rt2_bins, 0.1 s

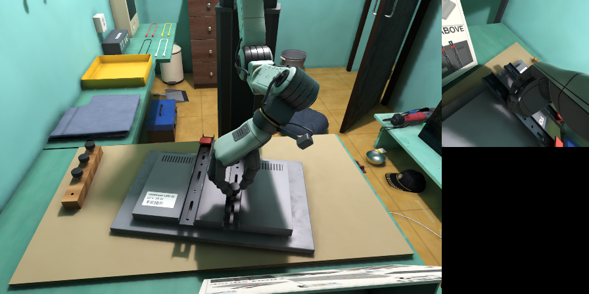R 669 78 108, 1 0 -100, 36 -93 0, 18, tips 18 36 148, 31 73 150, 8 75 149, -13 52 67. Base. Camera 1128 142 595, -76 -16 -62, -20 98 -1

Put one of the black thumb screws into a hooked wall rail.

0 128 128 128 128 128 131 245 127 124 129 129 130 129 128 128 128 128 128 128 128 128 128
